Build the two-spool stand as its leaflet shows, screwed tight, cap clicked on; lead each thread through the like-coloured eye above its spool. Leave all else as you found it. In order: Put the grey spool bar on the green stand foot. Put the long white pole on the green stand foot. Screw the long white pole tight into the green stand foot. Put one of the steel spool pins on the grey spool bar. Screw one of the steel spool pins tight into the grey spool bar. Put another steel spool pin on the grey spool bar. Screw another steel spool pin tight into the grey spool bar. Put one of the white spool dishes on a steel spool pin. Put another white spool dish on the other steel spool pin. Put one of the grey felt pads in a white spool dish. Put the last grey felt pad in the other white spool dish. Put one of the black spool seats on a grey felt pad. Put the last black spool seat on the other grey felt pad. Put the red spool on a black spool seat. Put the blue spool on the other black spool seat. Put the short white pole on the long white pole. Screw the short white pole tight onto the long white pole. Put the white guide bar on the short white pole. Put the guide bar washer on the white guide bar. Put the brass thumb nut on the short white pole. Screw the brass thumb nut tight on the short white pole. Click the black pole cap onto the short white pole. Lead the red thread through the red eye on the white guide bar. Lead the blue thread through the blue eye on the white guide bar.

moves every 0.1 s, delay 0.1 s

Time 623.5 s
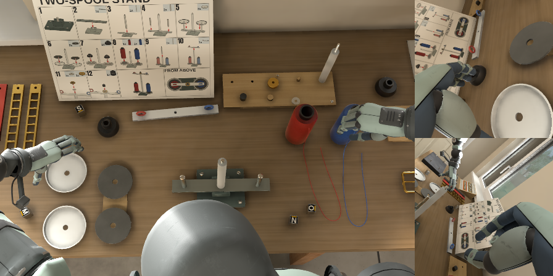C570 R567717329461592508411460524007t513525604i513553606m506536562r491533555e633670258 L405775334503600504425505434081t513527594i518395594m503394595r489394592e395668293

R516500495500496501500
hold
hold
hold
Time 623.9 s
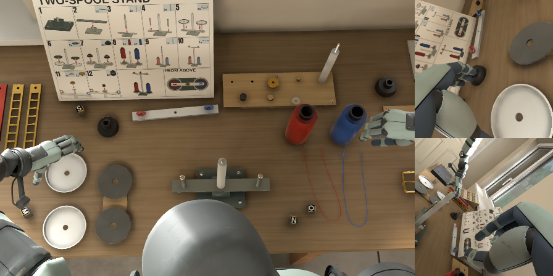C570 R575717327458590506411457517007t513525604i513553606m506536562r491533555e633671257 L405775334503600504425504434081t513527594i518395594m503394595r489394592e395668293

R500499498
hold
hold
L499499499
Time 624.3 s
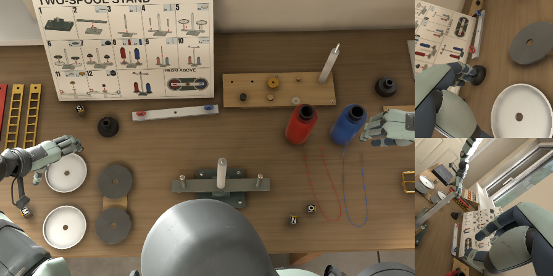C570 R575717327458591506411458517007t513525604i513553606m506536562r491533555e633671257 L405775334503600504425505434081t513527594i518395594m503394595r489394592e395668293

hold
hold
hold
L500506499
L500512500
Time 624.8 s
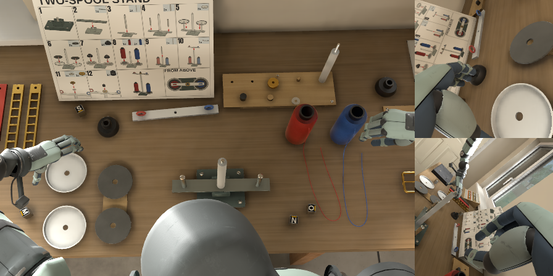C570 R575717327458591506411458517007t513525604i513553606m506536562r491533555e633671257 L405775335503600504425505434081t513527594i518395594m503394595r489394592e395669293

L500515500
L500516500
L500517499
L500516499
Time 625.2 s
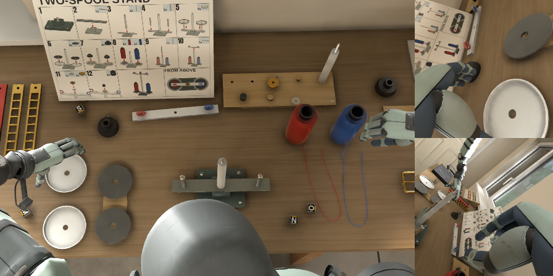C570 R575717327458591506411458517007t513525604i513553606m506536562r491533555e633671257 L405782335503600503425504434081t513527594i518395594m503394595r489394592e396676293

L500516499
L500516499
L500515499
L500512499
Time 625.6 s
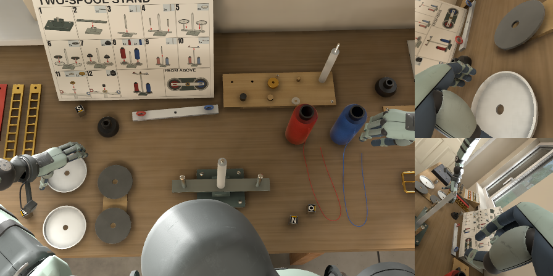C570 R575717327458591506411458517007t513525604i513553606m506536562r491533555e633671257 L405788335503600503425504434081t513527594i518395594m503394595r489394592e397682293

L500507499
L500502499
hold
Lt500498501m500503502r500503502
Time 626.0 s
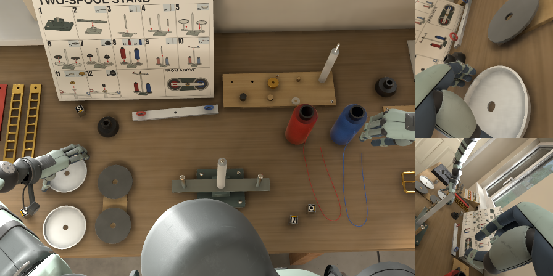C570 R575717327458591506411458517007t513525604i513553606m506536562r491533555e633671257 L405792335503600504425505434081t513527594i518395594m503394595r489394592e398686293

Lt500495503i500503503m500506504r500506504
Lr500506504
Li500504503m500506503r500506504
Lt500498502i500506504m500505504r500505503
Lm500505503r500505503
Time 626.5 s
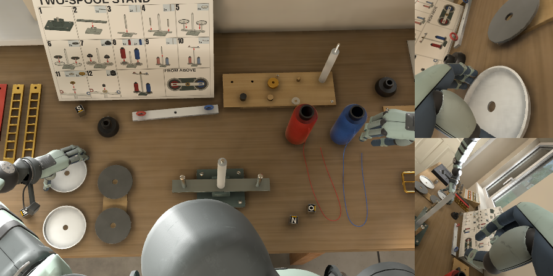C570 R575717327458591506411458517007t513525604i513553606m506536562r491533555e633671257 L405792335503600504425504434081t513523596i518398596m503400599r489400596e398686293

Lt500498501i500505503m500505503r500505503
Lt500497502i500505503m500506503r500505503
Lt500495503i500505503m500503502r500505503
Lt500499500i500501500m500501500
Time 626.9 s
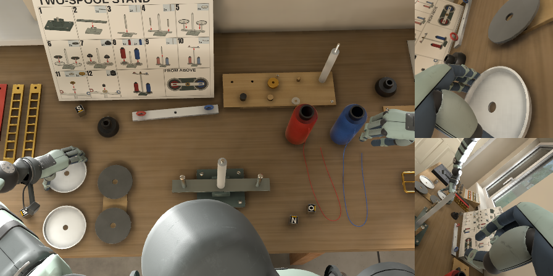C570 R575717327458591506411458517007t513525604i513553606m506536562r491533555e633671257 L405792335503600504425505434081t513521598i518404600m503405603r489406600e398685293

Lt500495501i500502500m500502499
Lt500491503i500504501m500503500
Lt500490504i500505502m500504501
Li500506502m500505501r500501500
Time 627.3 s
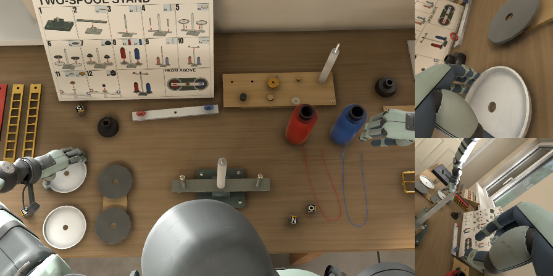C570 R575717327458591506411458517007t513525604i513553606m506536562r491533555e633671257 L405792335503600504425504434081t513519598i518404600m503405602r489409602e398685293

Lt499492503i500507503m500506502r500502500
Lr500503501
Lr500502501
L501499500
L500490500
L501480500
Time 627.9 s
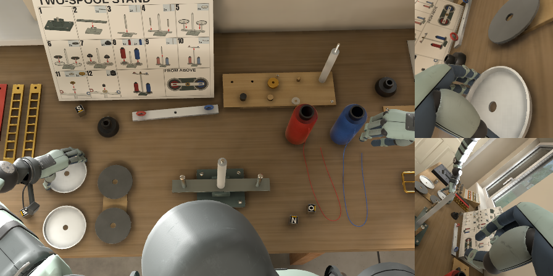C570 R575717327458591506411458517007t513525604i513553606m506536562r491533555e633671257 L405791335503600503425504434081t513518599i518404600m503405603r489410602e398685293

L507475504t498494502r501503501
L517476509500499500500
L531483516500498500500
L542491523500497500500e515488517
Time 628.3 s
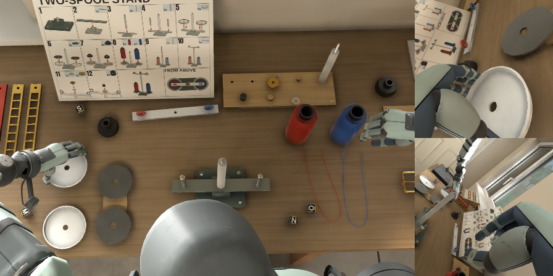C570 R575717327458591506411458517007t513525604i513553606m506536562r491533555e633671257 L408783337503600504425505434081t513518600i518404600m503405603r489410602e397675295

L548495527500497500500
L549496527500497500500
L548495527500497500500
L548495526500497500500
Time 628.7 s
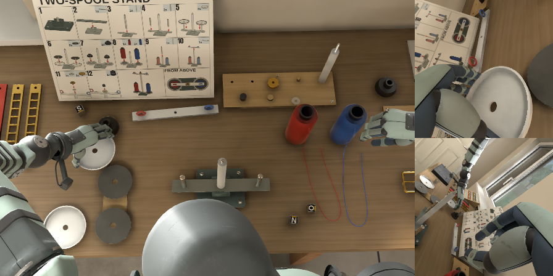C570 R575717327458591506411458517007t513525604i513553606m506536562r491533555e633671257 L427780348503600504428505430081t513518600i518404600m503405603r490410602e405671303

L549495525500497500500
L549495524500497500500
L550493522500497500500
L551492519501496500500t498495502
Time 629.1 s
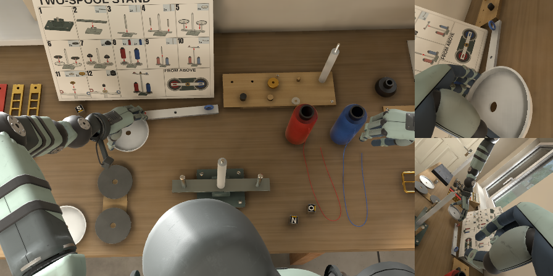C570 R575717327458591506411458517007t513525604i513553606m506536562r491533555e633672257 L448778359502600504432504427081t513518600i518404600m503405603r490410602e417670311

L552490515501496500500e528497512
L552488511500496500500
L552485507500496500500
L553484503501496500500
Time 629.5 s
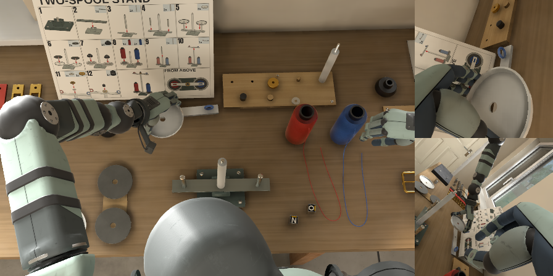C570 R575717327458591506411458517007t513525604i513553606m506536562r491533555e633671257 L473774367502600504437504423081t513519599i518405601m503406603r490410603e433668318

L553484501501496500500
L552484500500495500500
L552483499500495500500
L552482497500496500500
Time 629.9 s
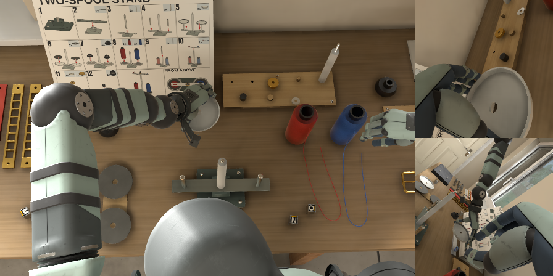C570 R575717327458591506411458517007t513525604i513553606m506536562r491533555e633671257 L493768368502600504441505419081t513519599i518405601m503406603r490410603e444665320

L551482492501496500500e534495500
L549483486501495500500e532498499
L542485473500496500500e527494497
L533487461500496500500e525491496
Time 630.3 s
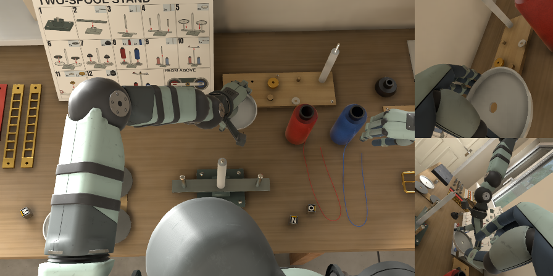C570 R575717327458591506411458517007t513525604i513553606m506536562r491533555e633671257 L515761365502600505447505415081t513519599i518405601m503406603r490410603e458662320

L521489452
L512492447500498500500
L505494444
L502496445500499500500
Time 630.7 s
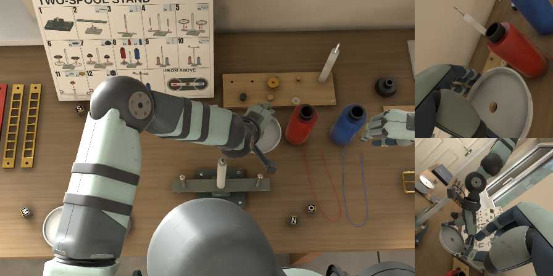C570 R575717327458591506411458517007t513525604i513553606m506536562r491533555e633671257 L526757347502600505451505413081t513519599i518405601m503406603r490410603e466658318

L501499453500499500500
L501503464500499500500e514509498
L501509478e506517501
L499513491e496521503
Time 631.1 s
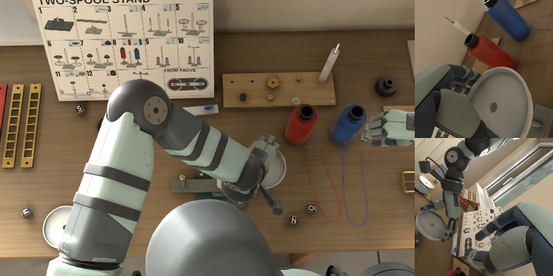C570 R575717327458591506411458517007t513525604i513553606m506536562r491533555e633671257 L527757327502600505452506412081t513519599i518405601m503406603r490410603e473658317

L498509498e493516503
Lt500494502i499506502r500503500e498507502
L499500499
hold
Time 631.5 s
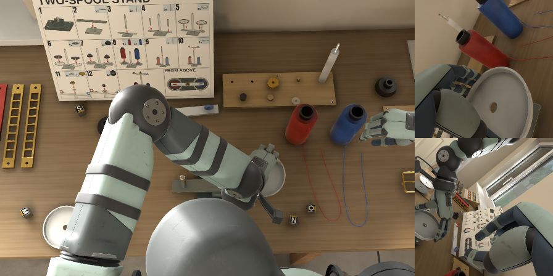C570 R575717327458591506411458517007t513525604i513553606m506536562r491533555e633671257 L527761325502600505453505412081t513519599i518405601m503406603r490410602e471664318

hold
hold
hold
L498501499
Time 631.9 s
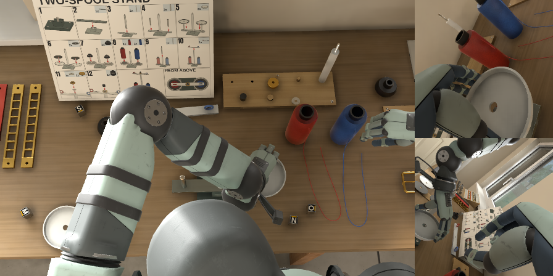C570 R575717327458591506411458517007t513525604i513553606m506536562r491533555e633671257 L527761325502600505452505412081t514519600i517405600m503406603r489411602e472664318

L499502499t497494502i500507503m501506501r500502501
L499503499
L499503499
L499503499
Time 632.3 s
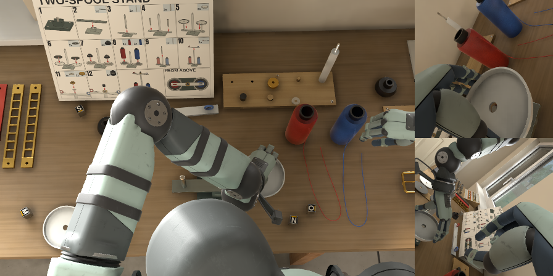C570 R575717327458591506411458517007t513525604i513553606m506536562r491533555e633671257 L527762325502600505452505412081t513519599i518405601m504406603r489410602e472665318

L500503499
L500503499
L499502499
L499501498t500494502r501504501
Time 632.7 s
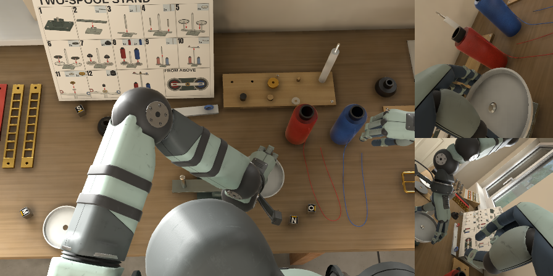C570 R575717327458591506411458517007t513525604i513553606m506536562r491533555e633671257 L527763325502600505452505412081t512519599i518405601m504406603r489410602e472666318

hold
hold
hold
hold
L500508499
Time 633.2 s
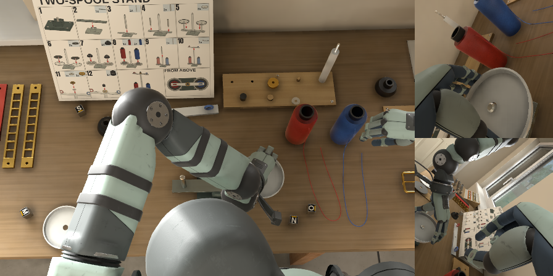C570 R575717327458591506411458517007t513525604i513553606m506536562r491533555e633671257 L527764325502600505452505412081t513518599i518405601m504406603r489410602e472666318

L500516499
L500522499e498522501
L500524499e493528501
L500523499e496525499
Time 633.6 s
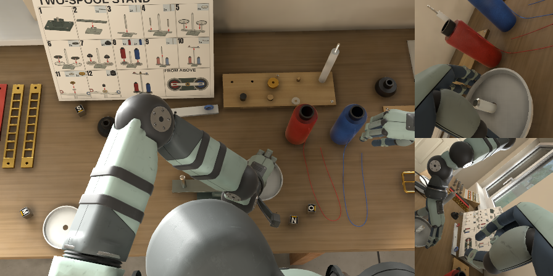C570 R575717327458591506411458517007t513525604i513553606m506536562r491533555e633671257 L527773325501600505452505412081t512518599i518405601m504406603r489410602e471675318

L499518499
L500514499
L500510499
L500506498
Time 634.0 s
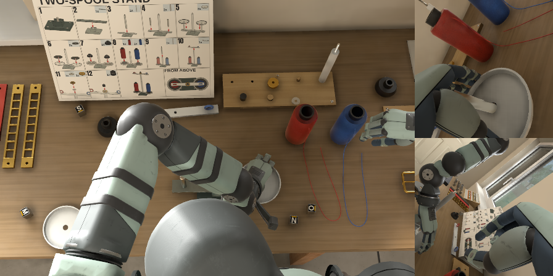C570 R575717327458591506411458517007t513525604i513553606m506536562r491533555e633671257 L527779325501600505452505412081t513519599i518405601m504406603r489411602e472679318

Lt499495502i500505502m500504501r500503501
Lt500499500i500502500m500501500r500501500
Lt501500500i500499500m500499500r500499500
Lt501500500
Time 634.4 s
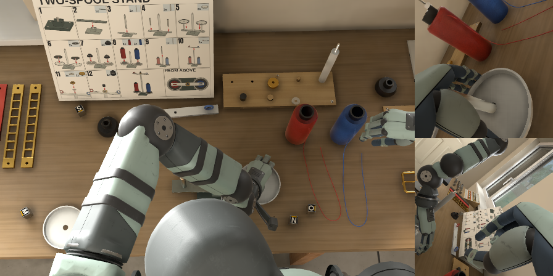C570 R575717327458591506411458517007t513525604i513553606m506536562r491533555e633671257 L527780325502600505452505412081t512519599i518404600m503405603r489410602e472680317

L499499499t501501499i500499499m500499499r500499499
Lt500501499i500499499m500499499r500499499
Lt500503498i500497498m500497498r500497498
Lt499505496i500494496m500493495r501492495
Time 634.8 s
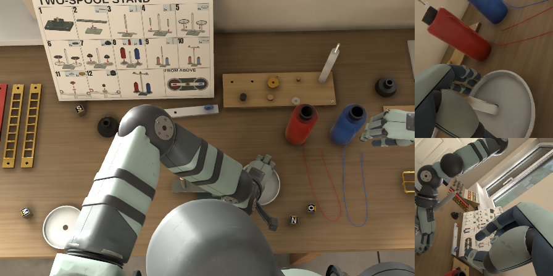C570 R575717327458591506411458517007t513525604i513553606m506536562r491533555e633671257 L527780325502600505452505412081t513520598i518403600m503404602r489408601e472680317

Lt499504497m500493495r501490494
Lt500502498
Lm500498498r500495496
Lr500497498
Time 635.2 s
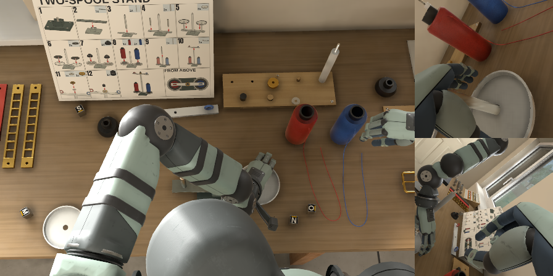C570 R575717327458591506411458517007t513525604i513553606m506536562r491533555e633671257 L527780325502600505452505412081t512525595i518398596m503397597r490398595e472680317

hold
Lt500499500
hold
hold
hold
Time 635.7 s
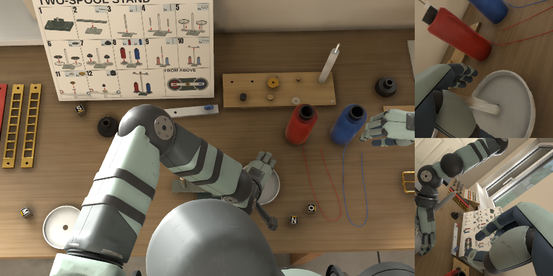C570 R575717327458591506411458517007t513525604i513553606m506536562r491533555e633671257 L527780325502600505452505412081t513524595i518398596m503397597r490396594e472680317

hold
L498500499
Lt500501500
hold
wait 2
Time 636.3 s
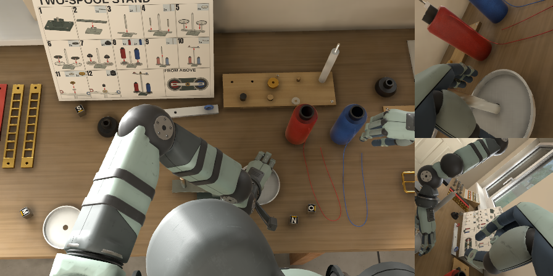C570 R575717327458591506411458517007t513525604i513553606m506536562r491533555e633671257 L527780325502600505452505412081t513524595i518398596m503397597r490396594e472680317

L499488499
L499476499
L499465499
L500459501t500502499i500498498m500499499r500498499
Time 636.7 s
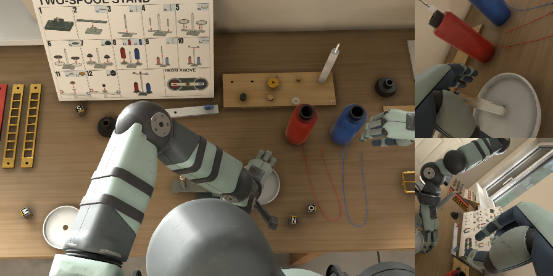C570 R575717327458591506411458517007t513525604i513553606m506536562r491533555e633671257 L527775325502600505452505412081t513524595i518398596m503397597r490396594e471677318

L501456509500503500500t500502498m500498498r500498498
L501459518500506500500i500498498r500498498e484467503
L502465531500509500500e477472502
L502470542500512500500
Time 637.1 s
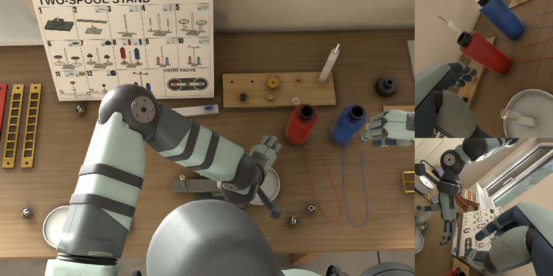C570 R575717327458591506411458517007t513525604i513553606m506536562r491533555e633671257 L527758329502600505449505414081t513527593i518396594m503395595r490395592e466664319

L495473546500515500500
L485475542500516500500
L467484525500514499500
L452494508500511499500
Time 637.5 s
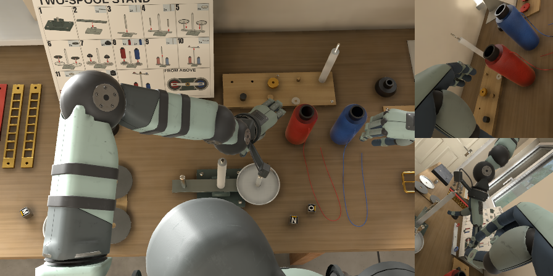C570 R575717327458591506411458517007t513525604i513553606m506536562r491533555e633671257 L525746347502600504433505426081t513527593i518395594m503395595r490394592e454654319

L445502494500508499500e448499492
L445506488500506500500e449502489
L445508485500505500500
L445508486500504500500
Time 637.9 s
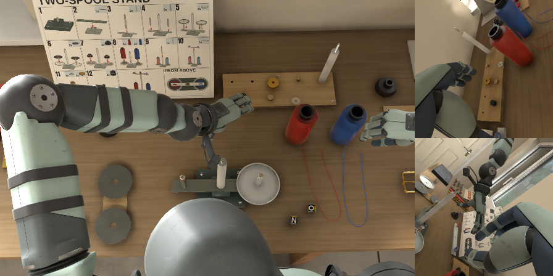C570 R575717327458591506411458517007t513525604i513553606m506536562r491533555e633672257 L504746347503600504424505436081t513527593i518395594m503395595r490394592e433652315

L446508486500504500500
L446508485499505500500
L446509484499505500500e458506473
L447509483500505500500e461507471
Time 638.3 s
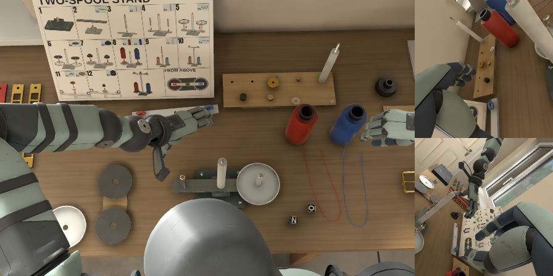C570 R575717327458591506411458517007t513525604i513553606m506536562r491533555e633671257 L479750341504600503419505442081t513527593i518395594m503395595r490394592e409653303

L448511480500505500500e464507469
L450512478500505500500e468507468
L451514475500505501500e471508467
L452515474500505501500
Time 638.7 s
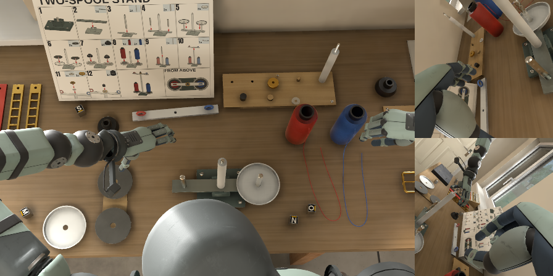C570 R575717327458591506411458517007t513525604i513553606m506536562r491533555e633671257 L459754333504600503415505447081t513527593i518395594m503395595r490394592e397656293

L454517472500504500500
L455518470500504500500
L456518470500504500500
L457518470500505500500
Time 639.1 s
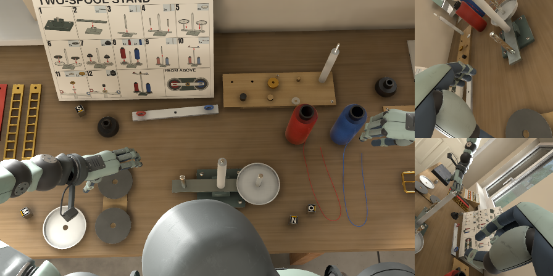C570 R575717327458591506411458517007t513525604i513553606m506536562r491533555e633671257 L438763320504600503412505454081t513527593i518395594m503395595r490394592e385660275

L456518469499505501500
L457518469499504501500e491509474
L458517471500504500500e493508478
L461516473500504500500
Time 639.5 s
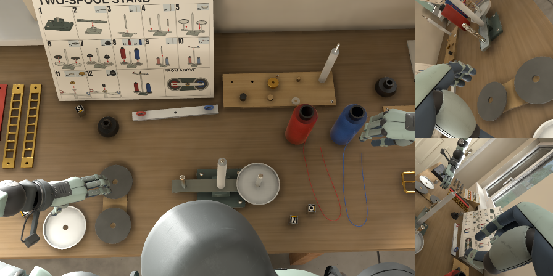C570 R575717327458591506411458517007t513525604i513553606m506536562r491533555e633671257 L419771307504600502409505460081t513527593i518395594m503395595r490394592e381664264

L470512479
L480509485500502501500
L490504492
hold
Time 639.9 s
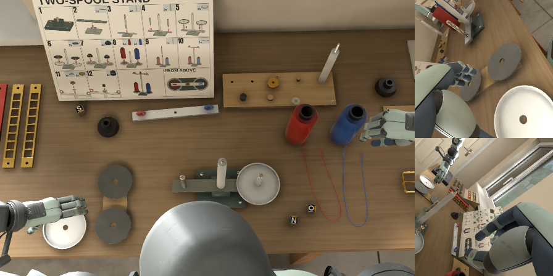C570 R575717327458591506411458517007t513525604i513553606m506536562r491533555e633671257 L408775300504600503407505463081t513527593i518395594m503395595r490394592e381665262

hold
hold
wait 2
L501499500
hold
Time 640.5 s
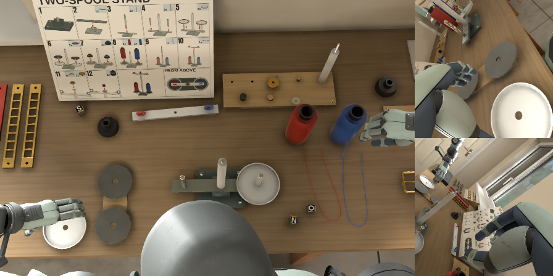C570 R575717327458591506411458517007t513525604i513553606m506536562r491533555e633671257 L407776299503600503407504464081t513527593i518395594m503395595r490394592e381665262

L501499499
hold
hold
L500507500
L500515500
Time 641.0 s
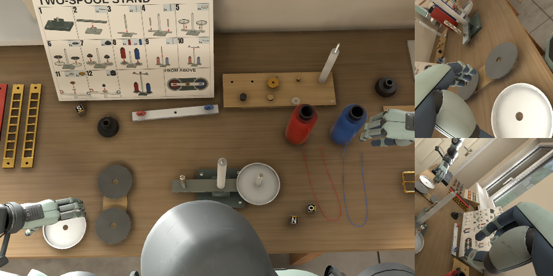C570 R575717327458591506411458517007t513525604i513553606m506536562r491533555e633671257 L408776299503600503407504464081t513527593i518395594m503395595r490394592e381665262

L500520499
L500520500
L500520500
L500520500500500500500
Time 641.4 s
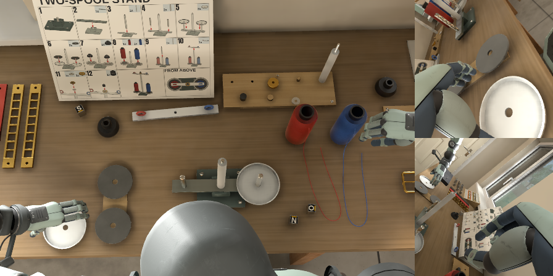C570 R575717327458591506411458517007t513525604i513553606m506536562r491533555e633671257 L408784300503600502407504464081t513527593i518395594m503395595r490394592e381672265

L501519499
L501516499
L500509499
hold
